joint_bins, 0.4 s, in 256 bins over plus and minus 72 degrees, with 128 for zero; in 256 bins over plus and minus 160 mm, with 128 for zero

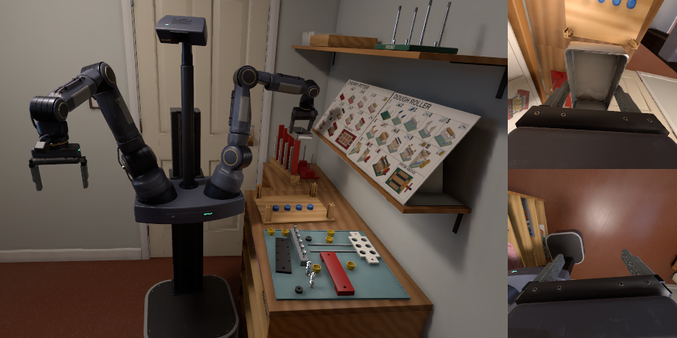R joints -16 1 -34 93 -19 81 -16, 364 -400 350, 0 0 -100, 0 -100 0, 110. L joints 46 -18 -43 90 -29 83 -90, -77 554 384, -29 1 -96, -4 -100 0, 84. Torso joints 577. Base. Camera 1324 -120 772, -89 28 -37, 28 96 7

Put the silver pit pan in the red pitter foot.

128 128 128 128 128 128 128 255 128 127 128 128 128 128 128 181 128 75 136 126
